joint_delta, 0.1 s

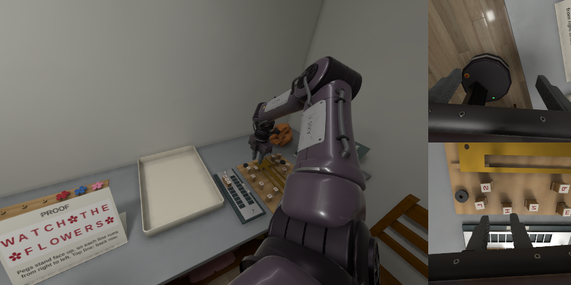R joints -28 124 -29 77 -33 40 29, 353 -668 132, 0 1 -100, -94 33 0, 30. L joints 153 41 -147 113 -67 37 -172, 444 267 292, 0 0 -100, 67 -75 0, 110. Torso joints 738. Base. Camera 112 -68 666, 54 -61 -58, -75 -66 0

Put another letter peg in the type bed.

R385490612457500485550500 L501501500501500500501500 B500500500
